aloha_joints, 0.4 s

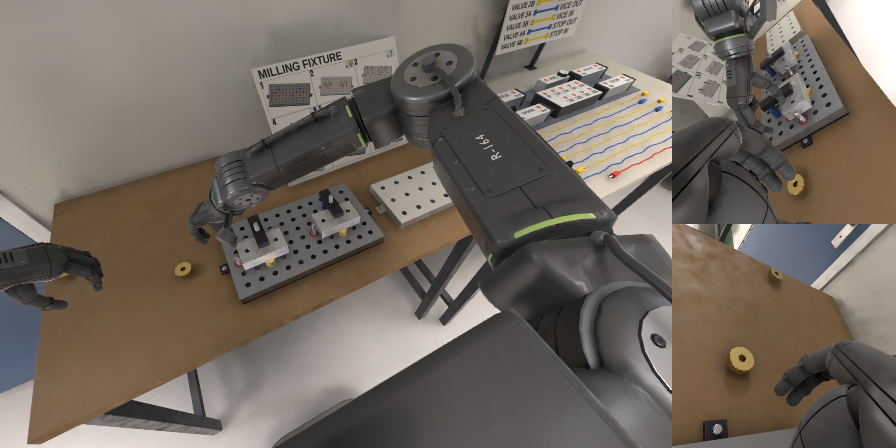R joints 96 21 -116 96 69 -33 40, 526 30 97, -1 -1 -100, 64 77 -1, 49, tips 12 9 105, 20 70 105, 6 71 105, -8 34 56, -18 33 50. L joints 97 71 -103 111 114 -53 -43, 458 232 176, 1 -1 -100, -29 96 -1, 34, tips 13 -16 105, 18 -63 106, 3 -62 105, -10 -63 102, -23 -65 91. Torso joints 770. Base. Camera 121 -32 582, 54 -28 -79, -45 -89 0
[1.691, 1.241, -1.796, 1.944, 1.986, -0.922, -0.749, 0.42, 0.013, -0.016, 0.105, 0.018, -0.063, 0.106, 0.003, -0.062, 0.105, -0.010, -0.063, 0.102, -0.023, -0.065, 0.091, 1.671, 0.370, -2.031, 1.673, 1.198, -0.584, 0.691, 0.61, 0.012, 0.009, 0.105, 0.020, 0.070, 0.105, 0.006, 0.071, 0.105, -0.008, 0.034, 0.056, -0.018, 0.033, 0.050, 0.770, 0.000, 0.000, 0.000]

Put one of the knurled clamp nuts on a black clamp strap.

[1.715, 1.488, -1.741, 1.916, 2.044, -1.075, -0.858, 0.42, 0.013, -0.016, 0.105, 0.018, -0.063, 0.105, 0.003, -0.062, 0.105, -0.010, -0.063, 0.102, -0.023, -0.064, 0.091, 1.512, 0.032, -2.013, 1.280, 1.145, -0.588, 0.795, 0.60, 0.012, 0.009, 0.105, 0.020, 0.070, 0.105, 0.006, 0.071, 0.105, -0.009, 0.034, 0.056, -0.017, 0.033, 0.050, 0.768, 0.000, 0.000, 0.000]
